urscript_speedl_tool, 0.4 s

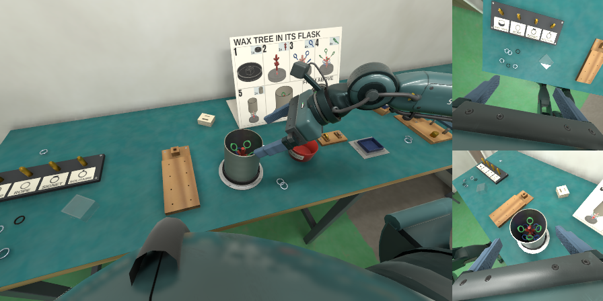R 93 311 328, -67 71 21, 31 0 95, 110. L -457 195 172, 0 100 0, 97 0 26, 110. Base. Head -15 48. Camera 484, 0 75 66, 100 0 0

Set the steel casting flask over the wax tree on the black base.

speedl(in_tool([0.023, 0.001, -0.090, 0.00, 0.00, 0.00]), a=5) # right
rq_move(0) # right
speedl(in_tool([0.000, 0.000, 0.000, 0.00, 0.00, 0.00]), a=5) # left
rq_move(0) # left
set_base([0.000, 0.000, 0.000])
set_head([0.00, 0.00])
